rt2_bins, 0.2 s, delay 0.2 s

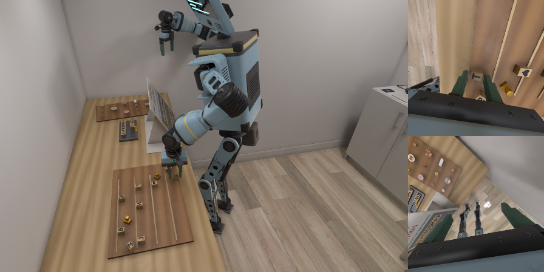R 481 -184 356, 0 0 -100, 0 -100 0, 110. L 39 539 36, -1 0 -100, 84 55 -1, 36. Base. Camera -423 1307 849, 32 -77 -56, -92 -40 2

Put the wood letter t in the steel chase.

0 128 128 128 128 128 128 0 128 128 128 128 128 128 171 128 128 128
